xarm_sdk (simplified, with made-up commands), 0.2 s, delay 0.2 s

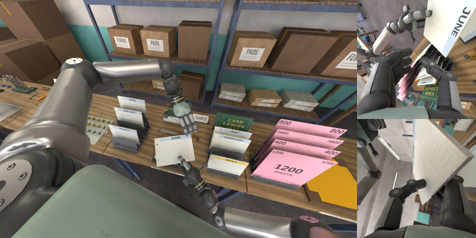R 375 142 212, 45 87 21, 24 11 -96, 0, tips 0 11 133, 23 28 148, 0 28 147, -23 28 147. L 469 128 341, -32 -55 -77, 64 47 -61, 21, tips 0 21 145, 23 -18 146, 0 -18 147, -23 -17 146. Base. Camera 127 34 819, 60 27 -75, 41 -91 0
right.set_servo_cartesian([374.9, 142.4, 212.0, -77.5, -9.2, -29.6])
right.set_gripper_position(0)
right.move_thumb(0.0, 11.0, 133.0)
right.move_index(23.0, 28.1, 147.5)
right.move_middle(0.0, 28.0, 147.3)
right.move_ring(-23.0, 28.0, 147.1)
left.set_servo_cartesian([469.0, 127.8, 340.8, -141.7, 11.6, 135.2])
left.set_gripper_position(139)
left.move_thumb(0.0, 20.8, 145.0)
left.move_index(23.0, -17.8, 146.1)
left.move_middle(0.0, -17.6, 146.7)
left.move_ring(-23.0, -17.4, 146.4)
base.move(0.0, 0.0, 0.0)

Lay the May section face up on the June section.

right.set_servo_cartesian([400.1, 176.5, 186.5, -88.9, -3.5, -40.6])
right.move_thumb(0.0, 21.3, 124.7)
right.move_index(23.0, 16.3, 144.6)
right.move_middle(0.0, 14.4, 143.7)
right.move_ring(-23.0, 14.7, 143.5)
left.set_servo_cartesian([527.5, 56.3, 345.4, -158.3, 13.1, 123.9])
left.set_gripper_position(142)
left.move_thumb(0.0, 20.0, 144.9)
left.move_index(23.0, -18.0, 146.1)
left.move_middle(0.0, -18.3, 146.7)
left.move_ring(-23.0, -17.6, 146.5)
base.move(-0.2, 0.0, 0.0)
